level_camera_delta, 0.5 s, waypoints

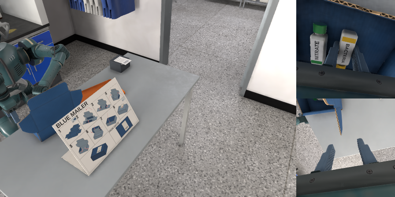R -605 709 691, -3 100 3, 81 5 -58, 51. L -561 933 889, 0 100 0, 66 0 75, 28. Base. Camera 964, 0 66 76, 100 0 0

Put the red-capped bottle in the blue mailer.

L500510500500500500516 B500500500
